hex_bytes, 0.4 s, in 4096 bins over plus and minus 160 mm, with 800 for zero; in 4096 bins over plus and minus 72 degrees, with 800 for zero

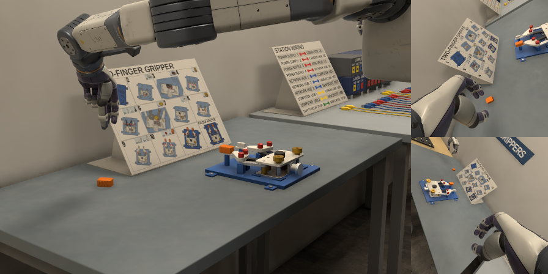R 504 103 1641, 0 100 0, -99 0 11, 18, tips 15 30 125, 24 64 126, 7 64 126, -10 40 66, -21 39 59. L -227 252 1202, 0 100 0, -7 0 -100, 35, tips 15 -22 124, 24 -71 125, 7 -72 125, -10 -41 66, -21 -39 59. Base. Camera 1233, 0 24 97, 100 2 0

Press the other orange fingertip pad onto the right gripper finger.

5BF56E80B80080283DCF480080080080080080080080080080080080080080080063F55EABB7F77FC879A2E800800800800800800800800800800800800800800800800800800
